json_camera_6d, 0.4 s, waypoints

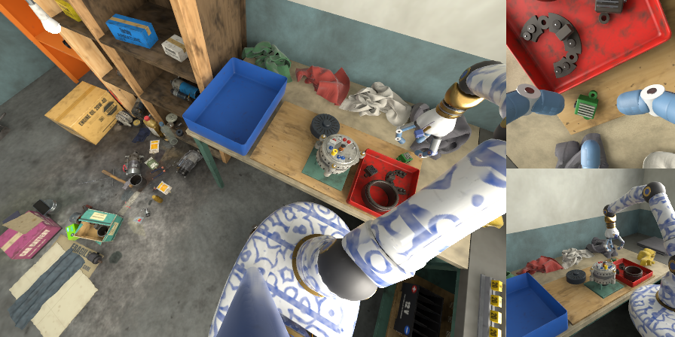R 549 -79 668, 4 54 84, -3 -84 54, 50, tips 0 -33 134, 29 16 134, -29 17 135. Base. Camera 711, 0 -40 -91
{"arm": {"position": [0.549, -0.079, 0.668], "rotation": [-0.999, 0.044, 0.014, -0.029, -0.842, 0.538], "gripper": 0.050, "thumb": [0.000, -0.033, 0.134], "index": [0.029, 0.016, 0.134], "middle": [-0.029, 0.017, 0.135]}, "base": [0.000, 0.000, 0.000]}

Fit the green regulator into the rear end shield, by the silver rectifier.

{"arm": {"position": [0.606, -0.065, 0.718], "rotation": [-0.755, 0.562, -0.339, -0.654, -0.601, 0.460], "gripper": 0.050, "thumb": [0.000, -0.033, 0.134], "index": [0.028, 0.017, 0.134], "middle": [-0.028, 0.017, 0.134]}, "base": [0.000, 0.000, 0.000]}
